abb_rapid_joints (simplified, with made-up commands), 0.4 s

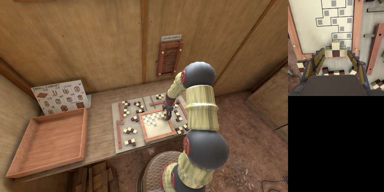R joints 13 19 38 98 0 25 -108, 516 -113 73, 0 0 -100, 100 7 0, 82. Torso joints 299. Base. Camera 54 176 966, 62 -11 -77, -18 -98 0
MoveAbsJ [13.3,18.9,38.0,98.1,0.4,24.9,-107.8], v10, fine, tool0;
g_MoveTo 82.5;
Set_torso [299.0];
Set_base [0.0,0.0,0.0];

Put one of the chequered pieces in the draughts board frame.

MoveAbsJ [13.0,18.8,38.0,98.3,0.4,24.8,-107.6], v10, fine, tool0;
g_MoveTo 73.9;
